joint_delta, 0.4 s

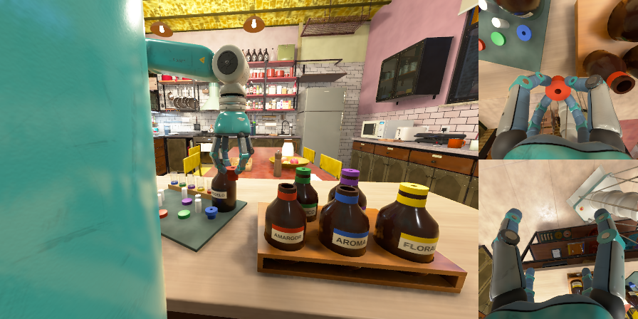R joints 81 87 -49 133 116 -99 -21, 306 -297 304, 0 0 -100, 0 100 0, 126, tips 0 -73 123, 72 0 123, 0 72 123, -72 0 123. L joints 64 107 -63 134 -78 78 43, 302 402 200, 0 0 -100, 100 -1 0, 31, tips 0 22 122, 22 0 121, 0 -23 122, -23 0 122. Torso joints 447. Base. Head 59 12. Camera 125 80 294, 51 84 -20, 86 -52 0

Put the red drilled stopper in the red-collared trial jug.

R498500499501499501500500t500500500i500500500m500500500r500500500 L612295489448492590665485t500478488i470500482m500532480r531500481 T501 B500500500
